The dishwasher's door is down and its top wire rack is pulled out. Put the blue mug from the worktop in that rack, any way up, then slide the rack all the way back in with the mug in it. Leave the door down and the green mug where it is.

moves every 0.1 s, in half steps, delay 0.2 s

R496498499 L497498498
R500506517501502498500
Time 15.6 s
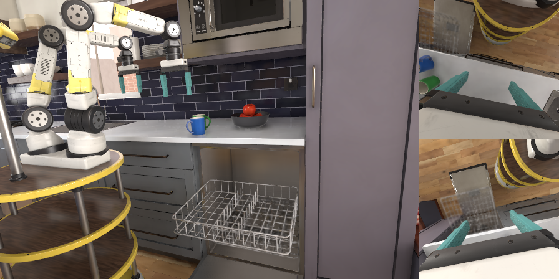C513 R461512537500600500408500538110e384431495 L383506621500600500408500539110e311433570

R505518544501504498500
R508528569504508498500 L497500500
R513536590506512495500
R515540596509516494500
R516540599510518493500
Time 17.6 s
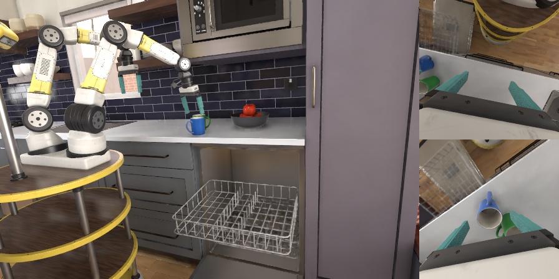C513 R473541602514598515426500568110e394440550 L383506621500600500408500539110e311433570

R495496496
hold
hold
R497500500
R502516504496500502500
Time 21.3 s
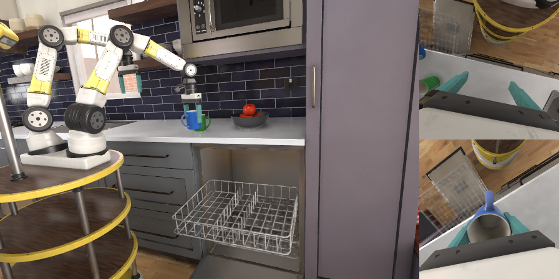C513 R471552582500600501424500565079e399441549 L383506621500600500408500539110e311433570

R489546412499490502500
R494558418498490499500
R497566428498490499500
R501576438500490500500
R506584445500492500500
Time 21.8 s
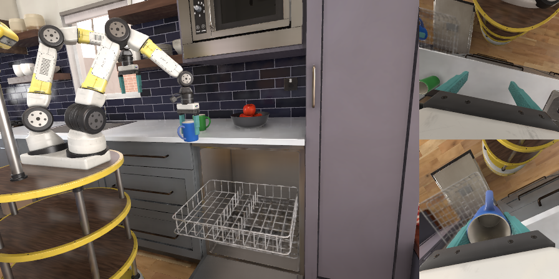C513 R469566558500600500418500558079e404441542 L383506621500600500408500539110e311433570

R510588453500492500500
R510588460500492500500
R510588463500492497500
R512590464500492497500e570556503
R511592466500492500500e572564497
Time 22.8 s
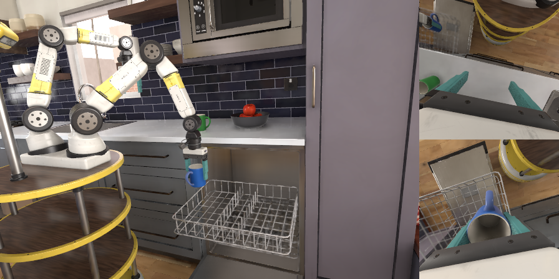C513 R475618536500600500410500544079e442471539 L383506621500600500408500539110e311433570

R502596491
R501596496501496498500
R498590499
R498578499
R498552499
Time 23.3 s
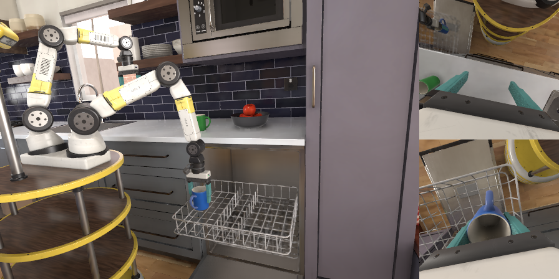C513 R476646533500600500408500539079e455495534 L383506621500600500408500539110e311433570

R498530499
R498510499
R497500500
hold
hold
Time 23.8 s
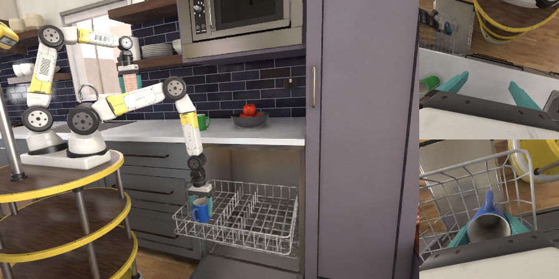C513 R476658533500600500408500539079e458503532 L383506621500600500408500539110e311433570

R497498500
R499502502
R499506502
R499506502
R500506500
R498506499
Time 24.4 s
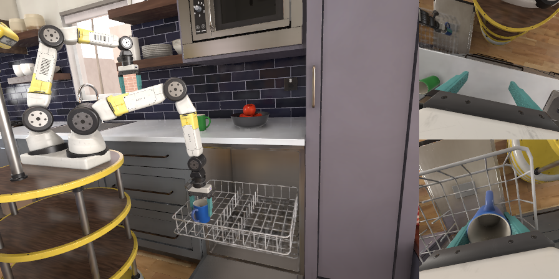C513 R476659534500600500408500539079e458505533 L383506621500600500408500539110e311433570

R498496499
hold
hold
hold
hold
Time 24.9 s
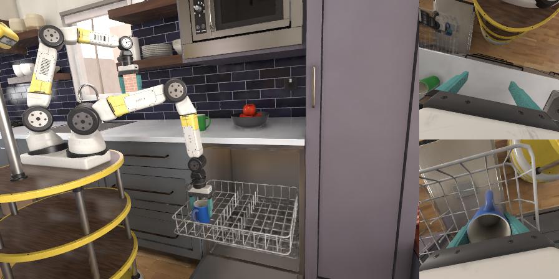C513 R476660534500600500408500539079e458505533 L383506621500600500408500539110e311433570

hold
R498496499500500500516
R498498499
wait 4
R496472495
R494444491
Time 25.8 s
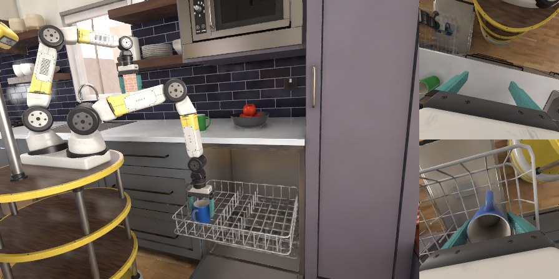C513 R476660534500600500408500539095e458505533 L383506621500600500408500539110e311433570

R488422479
R483418462
R479444432
R478478406
R497496398
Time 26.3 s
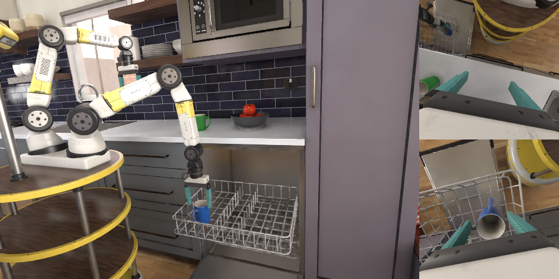C513 R473642525500600500408500539095e454488525 L383506621500600500408500539110e311433570

R520500397
R534500398
R534504401
R527518418
R520532437
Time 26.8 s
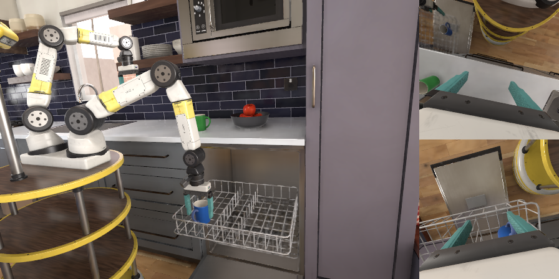C513 R478643497500600500408500539095e455490503 L383506621500600500408500539110e311433570

R509546464
R504550488
R506534509498500499500
R509514524
R512504534501500498500
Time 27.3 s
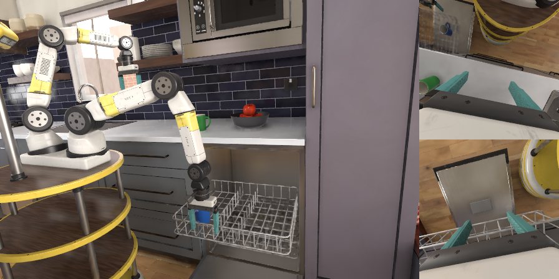C513 R482654489500600500408500539095e458501497 L383506621500600500408500539110e311433570

R516500539
R526498562505500496500e505506536
R535498584512500494500e505508534
R541500598515500494500e504510525
R543500602516500492500e504514518
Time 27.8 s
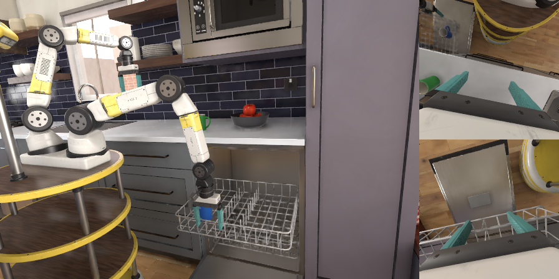C513 R488655504502600505408500538095e460503505 L383506621500600500408500539110e311433570

R544500605519500492500e505518514
R542500604519500492500e505522506
R544500605519500492500
R542500604520500490500
R542500604522500491500
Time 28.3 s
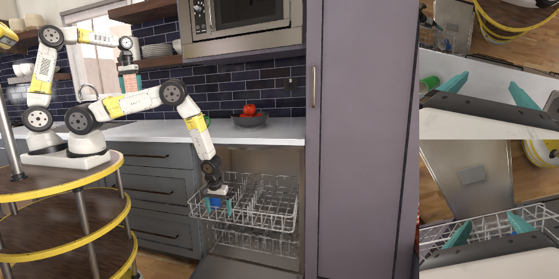C513 R500655533509597521408500538095e461508508 L383506621500600500408500539110e311433570

R543500602522500491500
R544500605523500490500
R542500604524500488500
R542500601523500490500
R540500597523500490500
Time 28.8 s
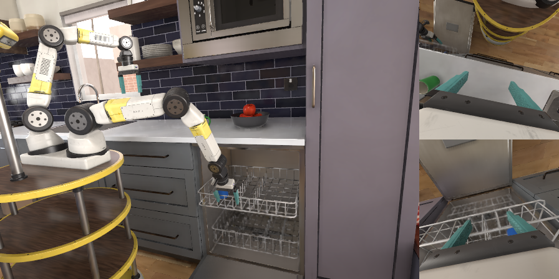C513 R514656565518589543408500538095e463520507 L383506621500600500408500539110e311433570

R535500586520500490500
R530500570517502490500
R522498557515500494500
R516498542511500496500
R510498530508500496500
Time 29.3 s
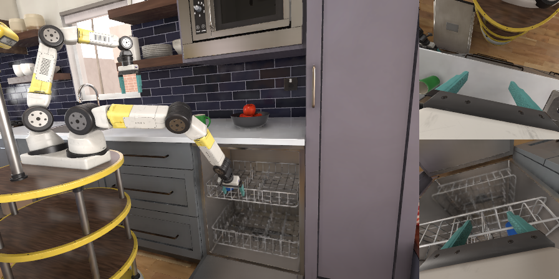C513 R522657584523580555408500539095e463535509 L383506621500600500408500539110e311433570

R507498520505500496500
R505498514
R503498512
hold
hold
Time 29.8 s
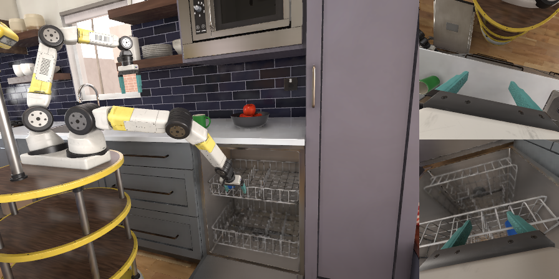C513 R524657589525577558408500539095e462539511 L383506621500600500408500539110e311433570

R492496484
R481494456497500500500
R468488426489500504500
R459480412484500508500
R459472404480500510500
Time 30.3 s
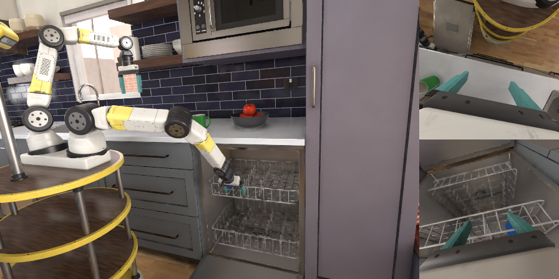C513 R519655579523581554408500538095e462534505 L383506621500600500408500539110e311433570

R461468406478500509500e498410506
R460466413481500508500e494416511
R464470421484500508500e493430510
R474478441488500506500e495454504
R482484464e496476499
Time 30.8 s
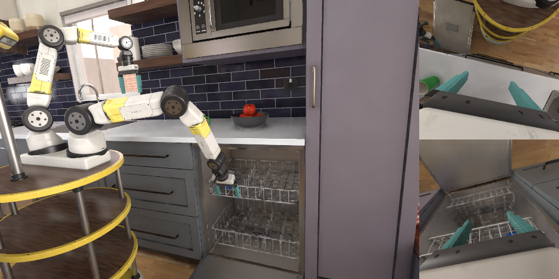C513 R510648557518589541408500539095e461512502 L383506621500600500408500539110e311433570

R490492483e497490500
Re499498504
R498498499
hold
hold
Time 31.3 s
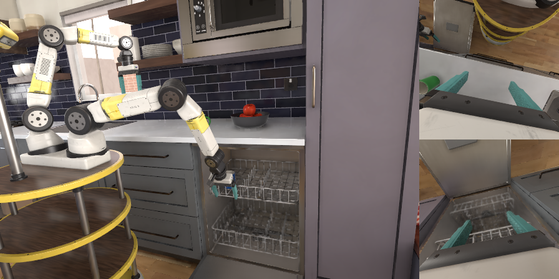C513 R508646552516591539408500539095e461508501 L383506621500600500408500539110e311433570

hold
hold
hold
hold
hold
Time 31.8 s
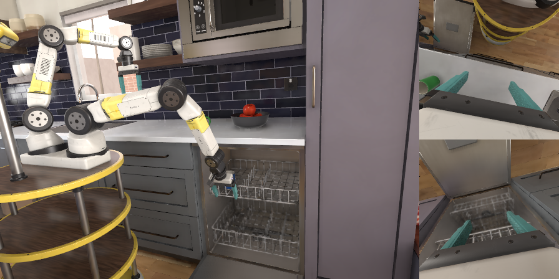C513 R508646552516591539408500539095e461508501 L383506621500600500408500539110e311433570

hold
hold
hold
hold
hold
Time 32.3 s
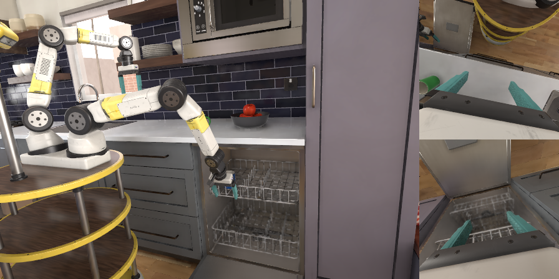C513 R508646552516591539408500539095e461508501 L383506621500600500408500539110e311433570

done
